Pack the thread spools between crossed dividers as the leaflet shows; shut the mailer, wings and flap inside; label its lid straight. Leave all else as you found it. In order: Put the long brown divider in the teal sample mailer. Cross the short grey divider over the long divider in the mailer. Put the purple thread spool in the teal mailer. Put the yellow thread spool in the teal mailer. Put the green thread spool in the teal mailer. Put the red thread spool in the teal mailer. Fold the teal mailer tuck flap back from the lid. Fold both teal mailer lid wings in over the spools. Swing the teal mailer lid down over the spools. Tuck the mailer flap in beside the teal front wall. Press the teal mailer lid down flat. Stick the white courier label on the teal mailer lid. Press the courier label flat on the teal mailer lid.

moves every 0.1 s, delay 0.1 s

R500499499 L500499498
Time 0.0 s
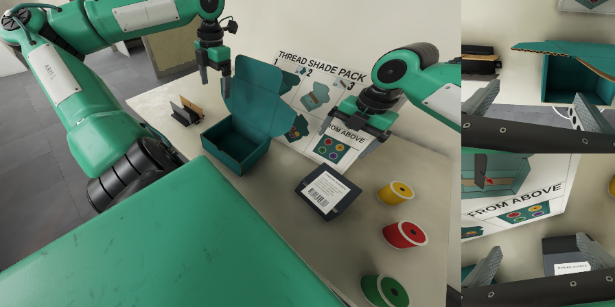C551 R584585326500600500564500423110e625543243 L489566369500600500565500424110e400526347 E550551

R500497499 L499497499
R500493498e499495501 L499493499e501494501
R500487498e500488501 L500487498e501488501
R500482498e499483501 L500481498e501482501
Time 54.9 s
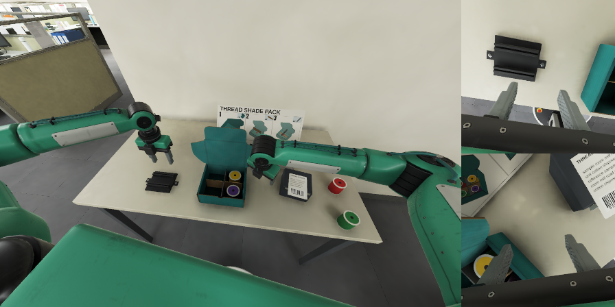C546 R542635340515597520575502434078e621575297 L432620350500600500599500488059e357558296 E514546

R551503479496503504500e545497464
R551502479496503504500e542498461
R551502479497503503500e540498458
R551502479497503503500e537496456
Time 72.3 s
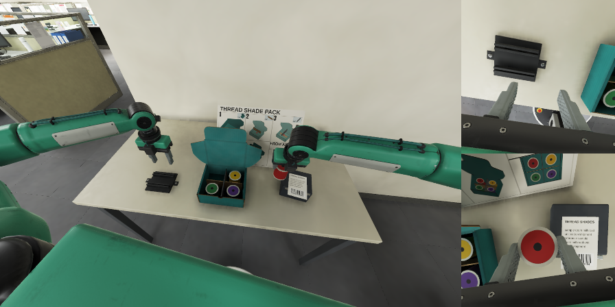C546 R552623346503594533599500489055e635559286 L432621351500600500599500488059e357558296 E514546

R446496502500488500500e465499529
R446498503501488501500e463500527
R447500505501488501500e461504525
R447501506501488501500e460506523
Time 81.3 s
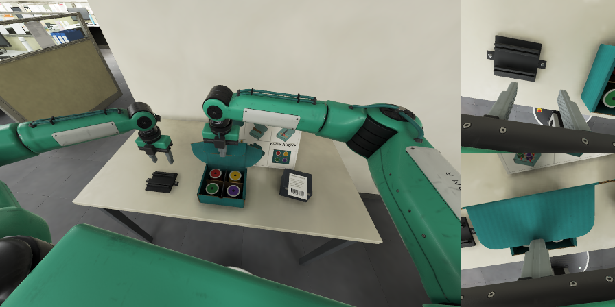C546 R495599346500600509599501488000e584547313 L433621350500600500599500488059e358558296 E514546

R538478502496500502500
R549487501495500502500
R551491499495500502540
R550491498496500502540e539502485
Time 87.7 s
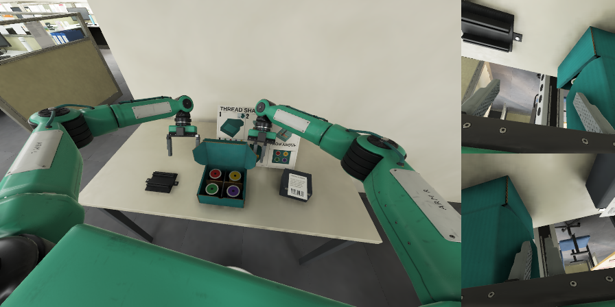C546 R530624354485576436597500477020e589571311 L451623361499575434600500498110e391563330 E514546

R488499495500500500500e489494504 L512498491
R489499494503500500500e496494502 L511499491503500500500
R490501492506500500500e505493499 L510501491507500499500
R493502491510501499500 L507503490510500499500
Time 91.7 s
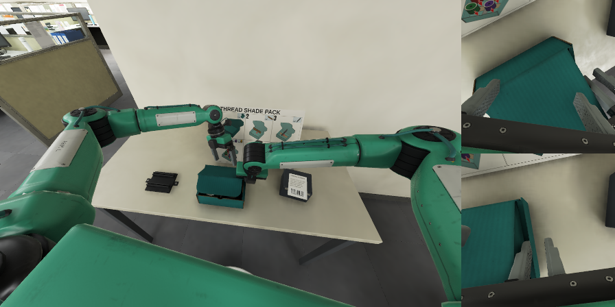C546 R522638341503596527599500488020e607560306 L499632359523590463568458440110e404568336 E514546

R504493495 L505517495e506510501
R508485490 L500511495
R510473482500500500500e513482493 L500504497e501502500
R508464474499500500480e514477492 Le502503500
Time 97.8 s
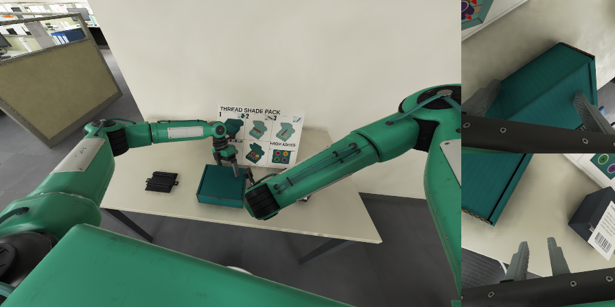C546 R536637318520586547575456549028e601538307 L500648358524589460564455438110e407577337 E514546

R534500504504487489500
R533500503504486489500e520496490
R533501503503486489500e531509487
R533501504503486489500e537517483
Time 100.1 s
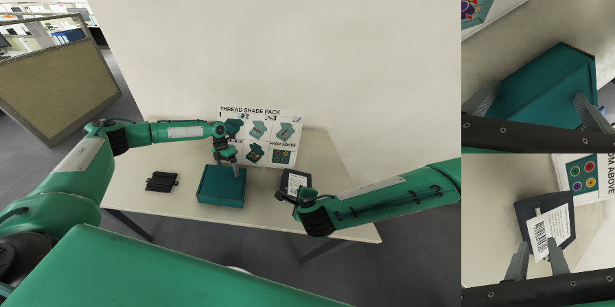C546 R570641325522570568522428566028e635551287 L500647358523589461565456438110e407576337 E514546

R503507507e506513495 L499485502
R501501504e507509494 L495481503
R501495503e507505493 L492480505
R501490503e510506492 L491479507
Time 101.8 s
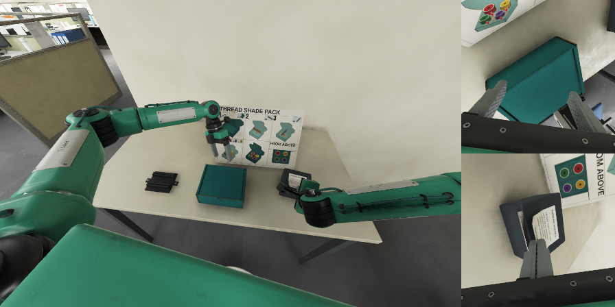C546 R571633329522569569522428566000e642552279 L493629364523589461565456438069e402567336 E514546

R498462505e500471496 L500499499500500500460
R492464507500499500500 L500499499500500500460
R474476507500498499500
R456490506500497499500
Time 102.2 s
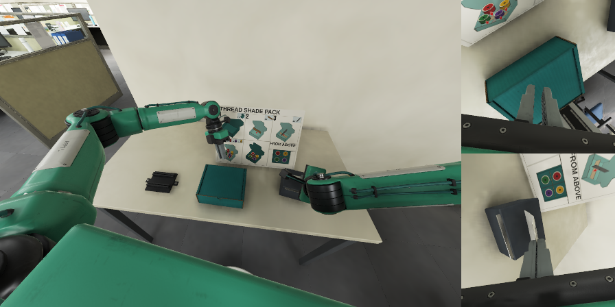C546 R569618333521569569521428566000e639542281 L493629364523589461565456438000e402568336 E514546

R447496506500496500500e459500541
R447497505501496500500e455500539
R447496504501496500500e456502535
R447496503500496500500e455504531
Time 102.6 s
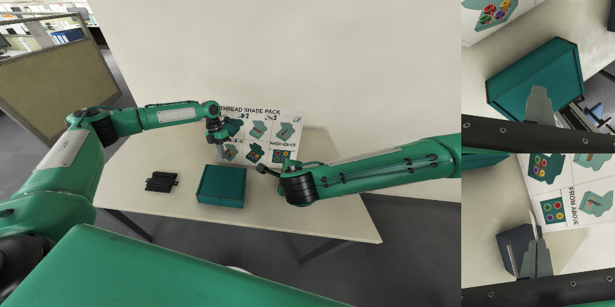C546 R546616335518569570517427567000e620543298 L493629364523589461565456438000e403568336 E514546

R449497504500496500500e454504527
R449497505500496500500e456504523
R448497504500496501500e455505520
R448496504500496501500e455505517
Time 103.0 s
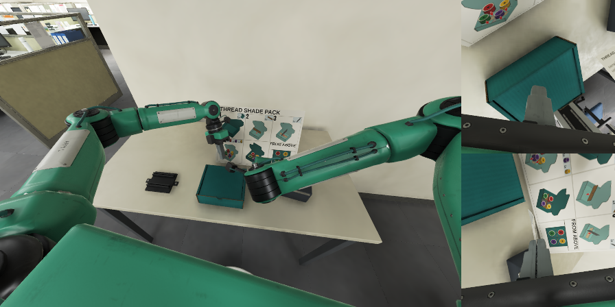C546 R523615337514569571513428568000e599544308 L493629364523589461565456438000e403567336 E514546

R450496504501496500500e455504514
R452498504501497500500e457506512
R460501503500498500500e466507509
R468505502500498501500e473508506
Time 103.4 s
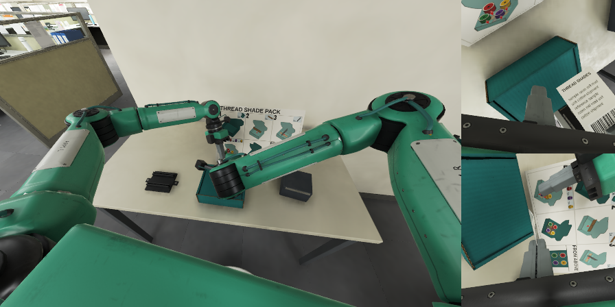C546 R502614339511569572510428568000e581546314 L493629364523589461565456438000e403567336 E514546

R480508501e481508503
R489505501
R495502500
hold
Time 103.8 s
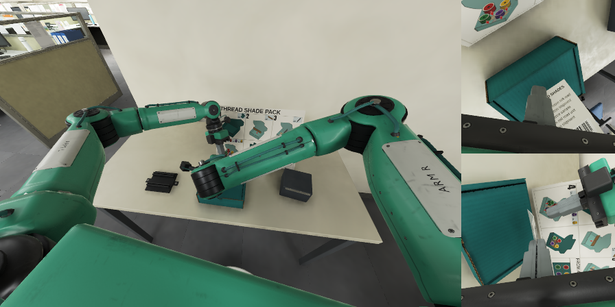C546 R493617340509569572509428568000e575548315 L494629364523589461565456438000e403567336 E514546

hold
hold
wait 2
R501498498
hold
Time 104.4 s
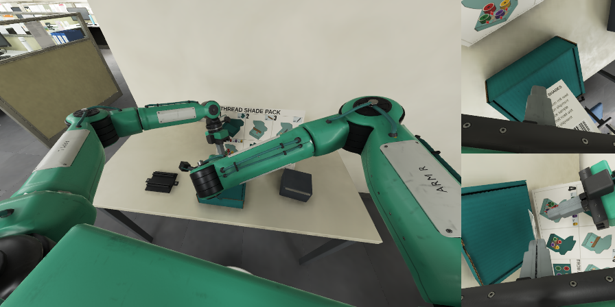C546 R493617340509569572509428568000e575548315 L493629364523589461565456438000e403567336 E514546

hold
R501499498
hold
R501500499
R502504501
R502508503500501499500
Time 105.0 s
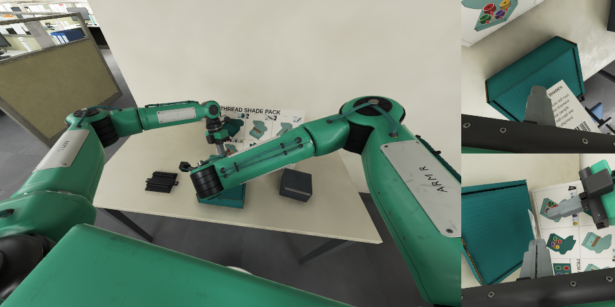C546 R493618340509569572509428568000e575549315 L493629364523589461565456438000e403567336 E514546

R502512504
R501514502
R501514496
R499512490
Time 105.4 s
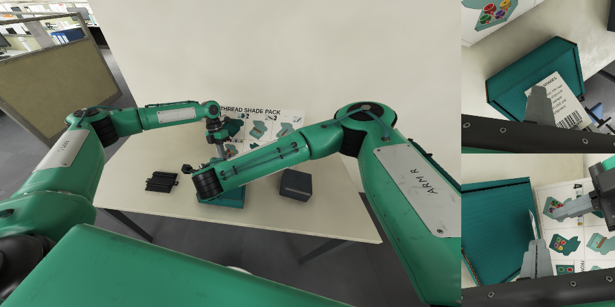C546 R494623342510569572509428568000e574551315 L493629364523589461565456438000e403567336 E514546

R499513487 L501500497
R499513488 L501501494
R500511491 L501504486
R500509493 L502507479
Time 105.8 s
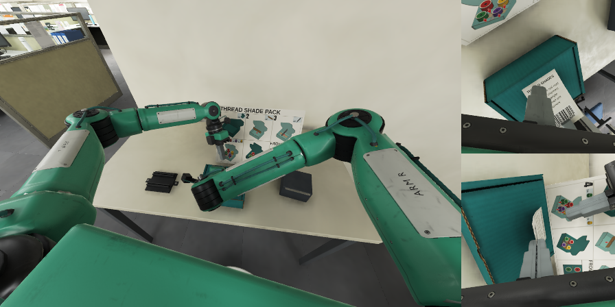C546 R493629337510569572509428568000e572557315 L494630361523589461565456438000e402568335 E514546

R500509494 L503510475
R500509495 L503511475
R500511495e496506500 L503513477
R500512496e496506500 L503515481
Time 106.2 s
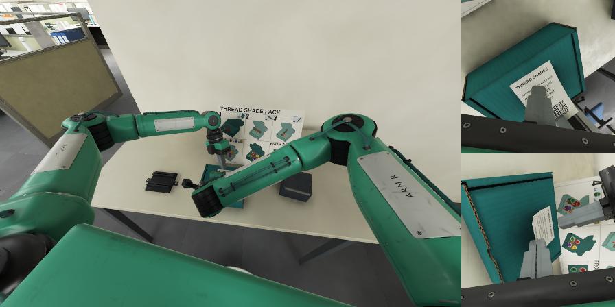C546 R493634335510569572509428568000e570560315 L495635351523589461565456438000e399571334 E514546

R500508497e498505500 L502514487
R501503498 L501511494e501503500
L501508498
L501505499
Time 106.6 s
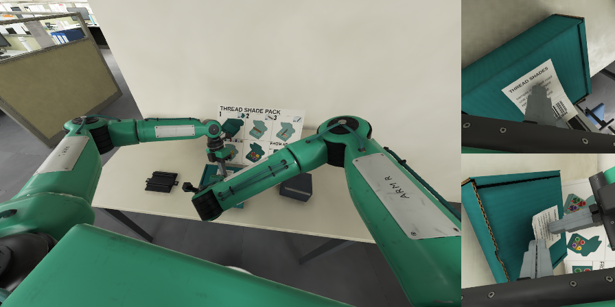C546 R493636334510569572509428568000e570561315 L495641348523589461565456438000e399572334 E514546

hold
hold
R501499499500500500512
hold
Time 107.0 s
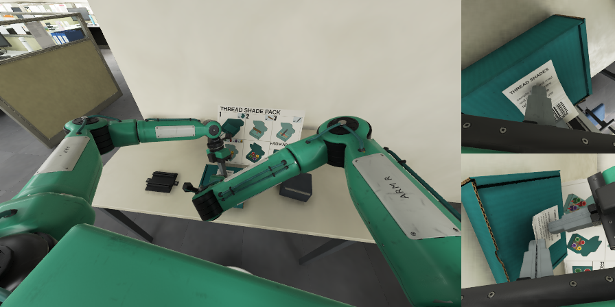C546 R493637335510569572509428568008e570561316 L495641349523589461565456438000e399573334 E514546

hold
hold
R501498499
R500494495
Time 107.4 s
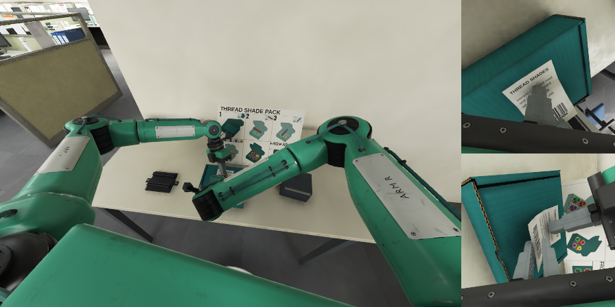C546 R493636335510569572509428568012e570561316 L495641349523589461565456438000e399573334 E514546

R499490490
R499484486 L500503499501500501500
R503481488499500500500 L500502499
R520482493493500501500 L500497498
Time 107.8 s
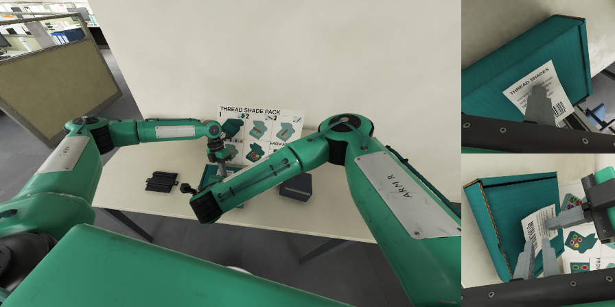C546 R492631331510569572509428568012e569559316 L495641349523589461565457438000e399573334 E514546

R538484498486500502500 L500491496
R550487501482500503500e567484487 L500489489
R554489501481500503540 L499491481e493496497
R553490500482500503540 L497497478
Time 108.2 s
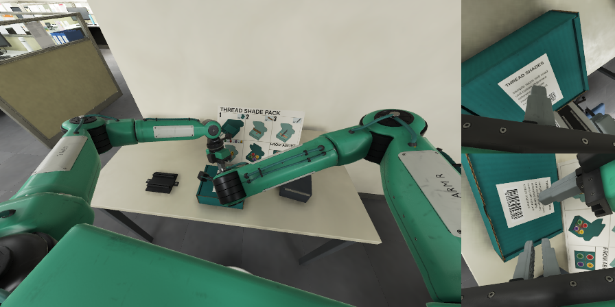C546 R512626330507585553511447584020e596553310 L495639344522590462566457438000e397571333 E514546

R550491500482500503540e559491473 L497502480
R543490502484500503538 L499504489
R536493501487500502500 L500509494
R525495500491500501500 L500509498
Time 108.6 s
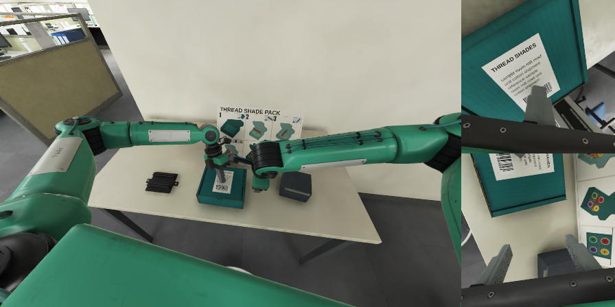C546 R531622331503595531513469594080e618549300 L494641339522590461566457438000e395572332 E514546

R516496500495501501500 L500507499
R508498499498501500500 L500504499
L500502499
R500500500 L500496499
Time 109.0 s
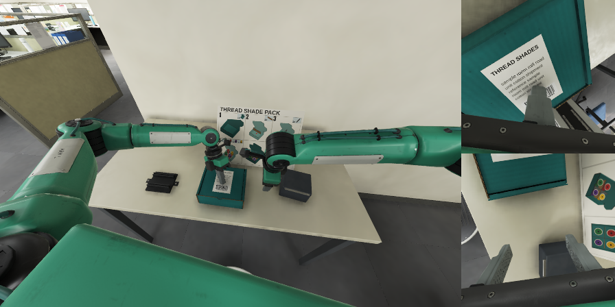C546 R535621332503596527513473595080e622549297 L494642339522589461566457438000e395573332 E514546

L500490497
L499488488
L497491480
L497496479
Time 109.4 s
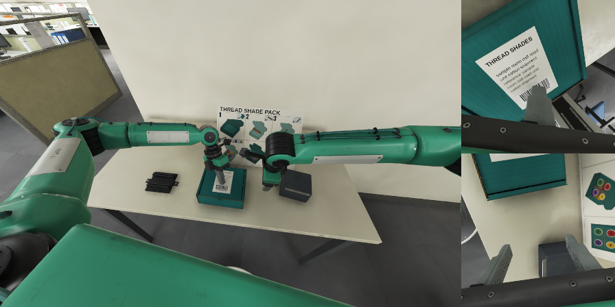C546 R535621332503596527513473595080e622549297 L493638335522590461566457438000e393572330 E514546

L498501481
L499507488
L500510495
L500509498
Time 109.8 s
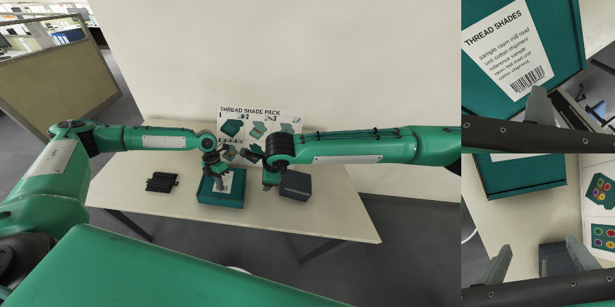C546 R535621332503596527513473595080e622549297 L492641330522590461566457438000e392573329 E514546

L500507499
L500504499
hold
hold
